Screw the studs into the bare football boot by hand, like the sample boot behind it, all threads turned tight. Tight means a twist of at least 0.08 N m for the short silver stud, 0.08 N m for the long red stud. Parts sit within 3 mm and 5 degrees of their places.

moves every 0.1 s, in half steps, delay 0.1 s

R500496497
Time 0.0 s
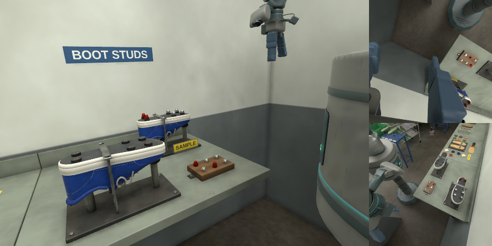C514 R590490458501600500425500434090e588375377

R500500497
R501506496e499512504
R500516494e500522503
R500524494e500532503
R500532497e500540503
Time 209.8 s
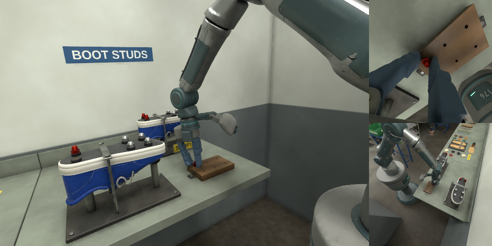C514 R505581411513599494588485456023e540450364

hold
hold
hold
R502492499
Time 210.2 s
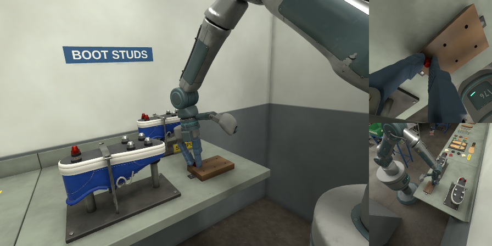C514 R505581411513599494588485456014e540450364

R502476499
R500450500500494500500
R499426498500484500500
R494404496500470500500
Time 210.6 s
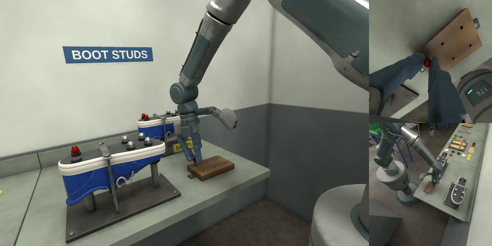C514 R505575411513599494590485458014e541447363

R490388491500460500500
R480378484500454500500
R469374475500452500500
R454380467500450500500
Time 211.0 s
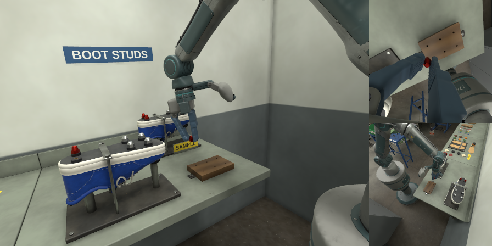C514 R502552409514599498598486485014e547438353

R440390457500450500500
R429404445500450500500
R418416435498452500500
R410434430498452500500
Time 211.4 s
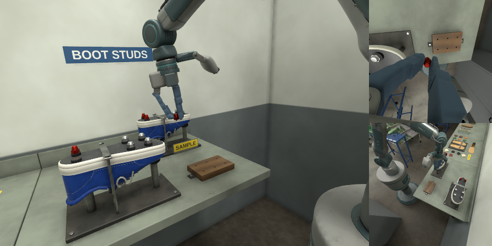C514 R489530399515599504597485520014e549433342

R403450425500452500500
R398466420500450500500
R397476419499450502500
R395490418499452502500
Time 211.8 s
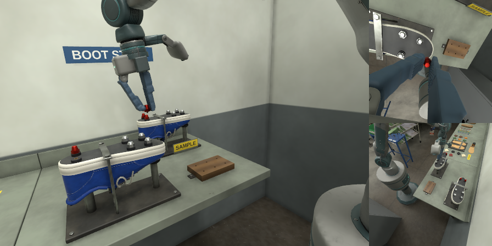C514 R469521384514599509584484552014e542434335

R396500418499452502500
R397512418499452502500
R400518422499450501500
R410524429498452501500
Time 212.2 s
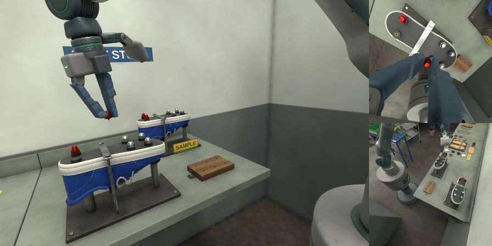C514 R447522367510599512561484578014e530439330

R424528440499454503500
R444530455499466503500
R465528470499480503500
R479522484499492503500
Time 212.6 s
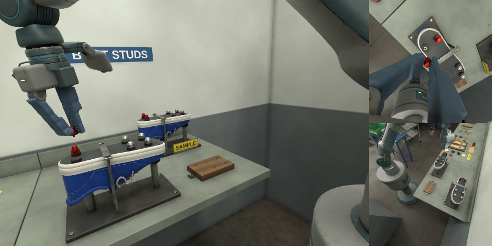C514 R432527356507599515536484592014e520446326

hold
R501500497
hold
hold
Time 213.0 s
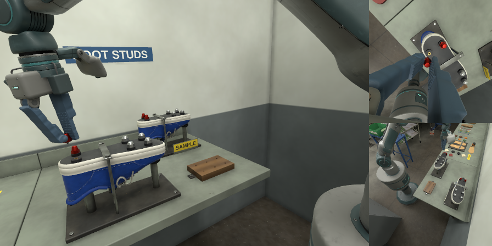C514 R430530354506599514534485593014e518448325

hold
hold
R505496503
hold
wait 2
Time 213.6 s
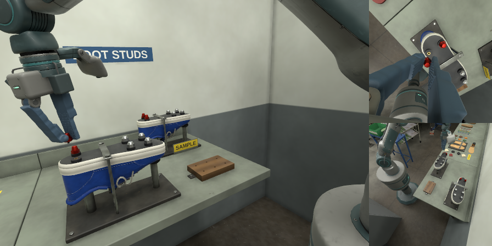C514 R431530355506599514534485593014e518448325

R506520511
R506540519498500501500
R506546517
R504534507
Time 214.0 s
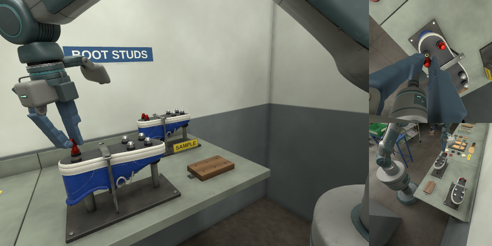C514 R431535357506599514535485593014e517449326

R504522501
R504514499
R504510499
R504508499
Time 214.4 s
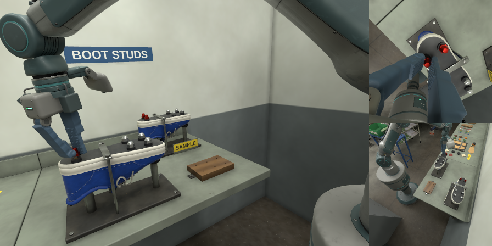C514 R431540357506599514534485593014e516450327

hold
R503502501
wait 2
R506502498500548500500
R509500495500598500500
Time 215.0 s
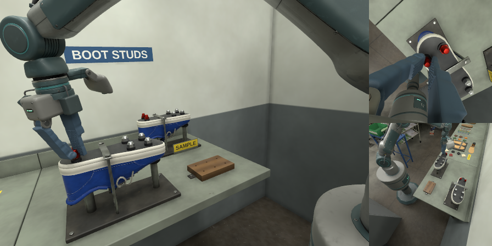C514 R431541357505599514534485593013e516450327

R510500493500626500500
R508500491500628500500
R505500491500628500500
R505500491500626500500
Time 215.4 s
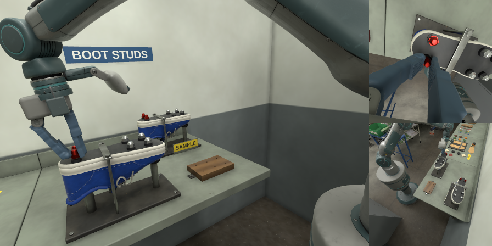C514 R432541356513599507589486542013e513454329

R502500492500626500500
R500500492500626500500
R499500494500628500500
R498500495500628500500
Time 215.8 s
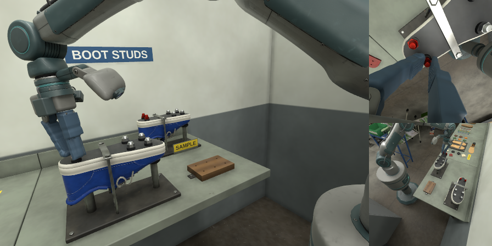C514 R432541354513599495589486457013e512455332

R495500496500628500500
R496500499500626500500
R496500500500626500500
R495500503500628500500
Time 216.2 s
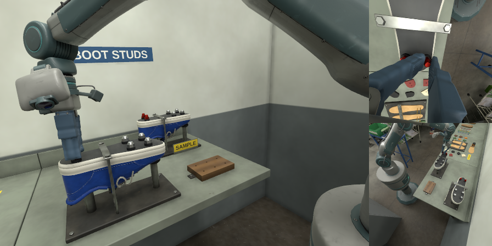C514 R430541353504599487523487403013e515453333

R496500504500628500500
R497500507500626500500
R499500507500626500500
R502500509502628499500
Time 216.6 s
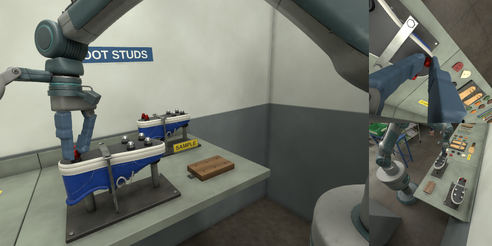C514 R428541354492599489439487422013e519449332

R502500510503628500500
R504500509502626501500
R506500510500626500500
R508500508500626500500
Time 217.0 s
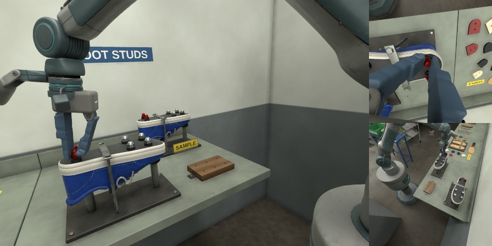C514 R428541356487599500401487499013e522445329

R510500508502628500500
R511500506502628499500
R512500503502626499500
R511500502500618500500
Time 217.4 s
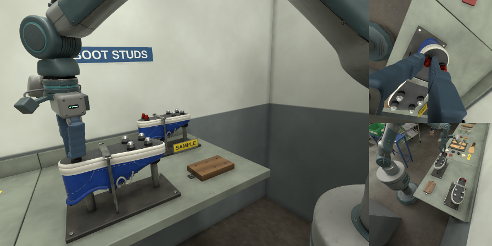C514 R429541357492599511437486577013e521446327

R509500500500578500500
R506500500
hold
hold
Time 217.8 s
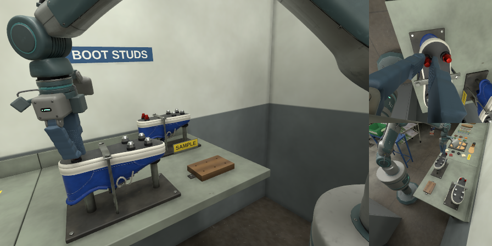C514 R430541358499599514488486598013e519448327

R504500501500500500510
R504500501500500500507
hold
hold
hold
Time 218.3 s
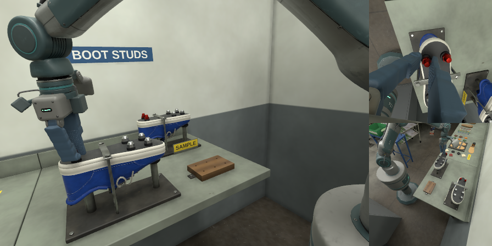C514 R430541358499599514488486598020e519448327

hold
R502492498500490500500
R498486502500472500500
R496482501500442500500
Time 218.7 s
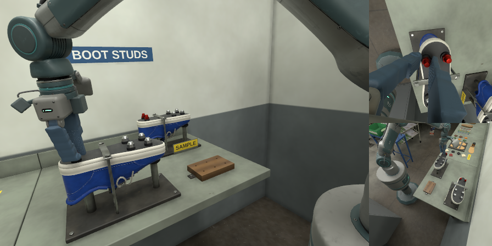C514 R430541358498599514483486598020e519448327

R494484499500406500500
R494488493500384500500
R493492491499376502500
R495496490499374501500
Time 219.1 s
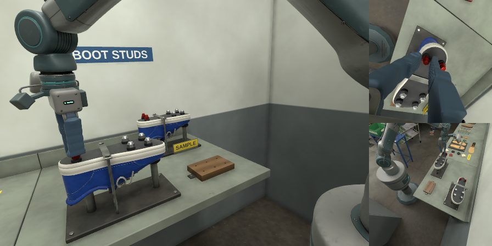C514 R428539357491599510426486566020e521446327

R499498488498374501500
R502498489498376501500
R505498489498376500500
R505496488498374500500
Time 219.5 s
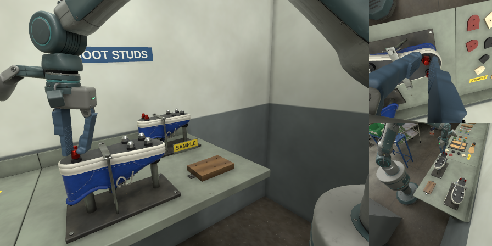C514 R428539355487599499402487484020e522445329

R507496490498374499500
R512496491498374499500
R514498494497376500500
R514498495498376501500
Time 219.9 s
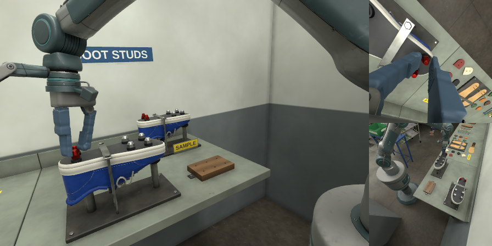C514 R429539353494599489451487414020e520448332

R514498498500374500500
R516498499500374498500
R514496503500376498500
R513498506499376498500
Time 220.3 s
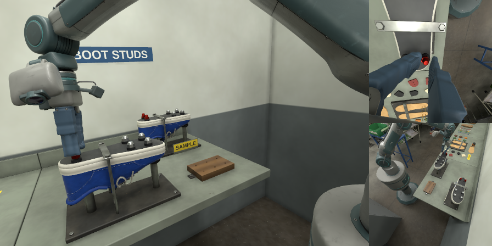C514 R431539353505599488536487408020e516452333

R512496507500376500500
R510498509500374500500
R510496510500374500500
R505500511500376500500
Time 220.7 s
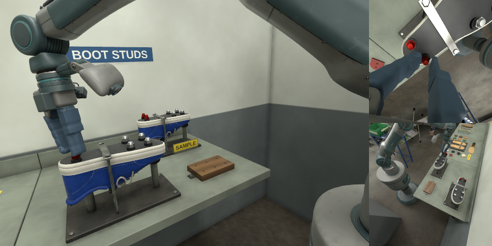C514 R433539355513599496594486470020e513454331

R502502512502376500500
R500506510502392500500
R498508506500420500500
R501510503500452500500
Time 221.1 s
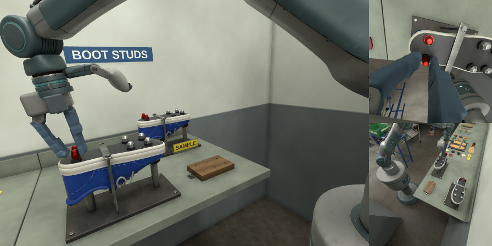C514 R432540357513599507587485547020e513453329

hold
R503498500502496501500
hold
hold
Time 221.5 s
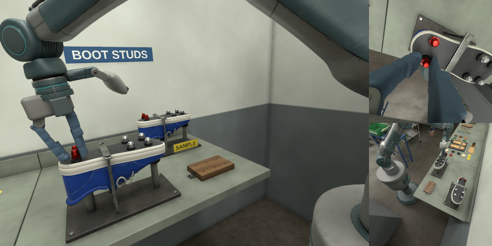C514 R432541357512599509579485560020e514453329

R503498500500500500489
hold
hold
hold
hold
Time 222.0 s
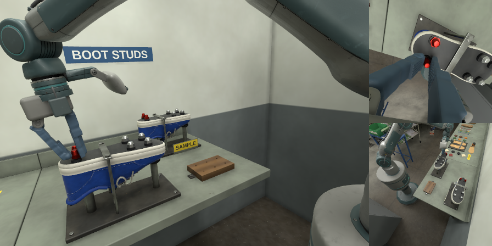C514 R432541357512599509579485560014e513453328

hold
R507496498500528500500
R507496495500576500500
R507498490500612500500
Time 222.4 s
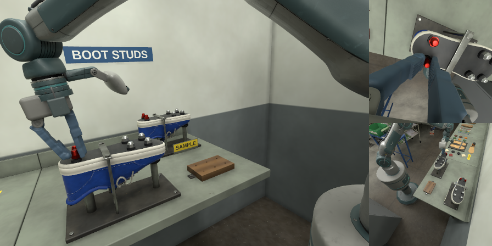C514 R432541356512599507586486549013e513453329

R505498489500624500500
R502498490500626500500
R500498490500626500500
R498498492500626500500
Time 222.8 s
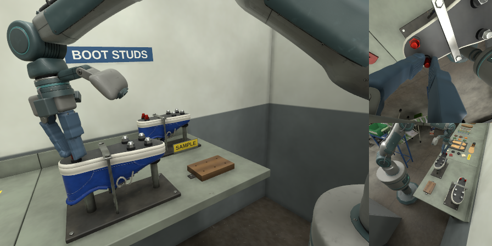C514 R432541355513599496593486465013e512455331

R497498493500626500500
R495498494500626500500
R495498496499626502500
R495498497499626502500
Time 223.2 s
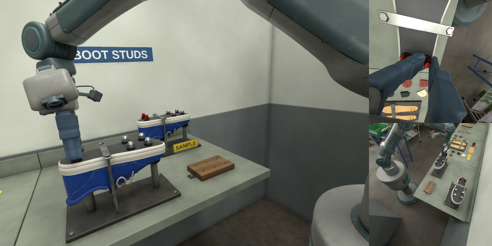C514 R431541353505599488531487406013e514454333

R494498499500624500500
R494498502500624500500
R497498503500626500500
R498498505501626502500
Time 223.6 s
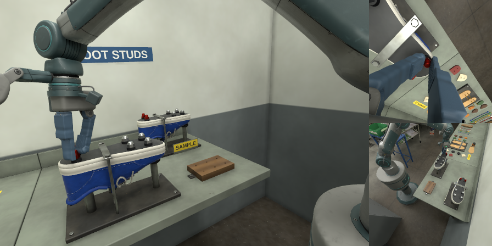C514 R429541353493599489446487417013e518449332

R498498507501626502500
R501498508502626501500
R503498508500624500500
R504498507500624500500
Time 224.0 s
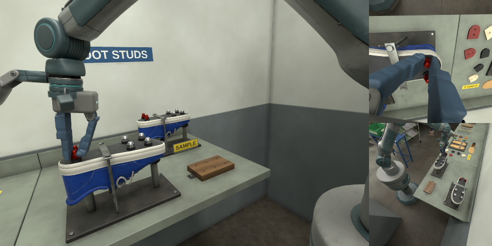C514 R428541355486599499401486490013e522446330

R506498508502626500500
R509498506502626500500
R511498506502626499500
R511498504500626500500
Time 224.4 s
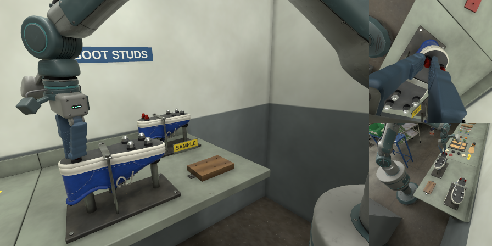C514 R428541357490599510430486570013e521445327

R512498502500626500500
R511498501501598498510
R508498500500550498507
R504498498500514500500
